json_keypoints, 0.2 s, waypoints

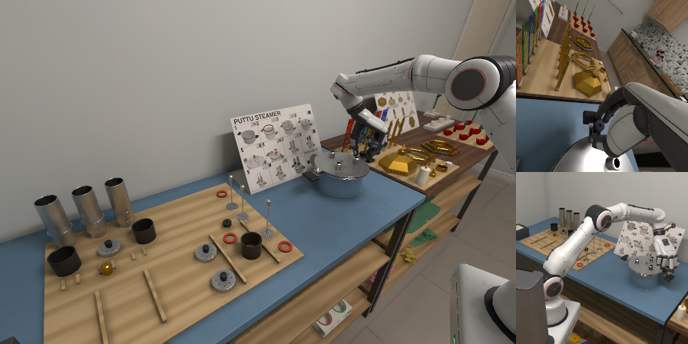R 518 -486 133, 0 0 -100, -82 -57 0, 36, tips 22 38 176, 34 95 178, 9 96 178, -14 57 93, -30 55 84. Base. Camera 383 532 571, 46 -73 -50, -84 -54 2
{"arm": {"points": [517.8, -486.0, 253.2, 540.4, -469.7, 133.2, 494.9, -501.6, 133.2], "thumb": [21.6, 38.4, 176.1], "index": [34.0, 94.8, 177.6], "middle": [9.1, 95.6, 177.8], "ring": [-14.0, 57.1, 92.9], "little": [-29.9, 55.5, 84.3]}, "base": [0.0, 0.0, 0.000]}

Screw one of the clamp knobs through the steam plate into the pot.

{"arm": {"points": [516.2, -483.8, 253.4, 532.5, -461.9, 133.4, 500.7, -506.7, 133.5], "thumb": [21.7, 38.2, 176.2], "middle": [9.0, 95.9, 177.7], "ring": [-14.0, 57.1, 93.9], "little": [-30.0, 55.6, 83.0]}}
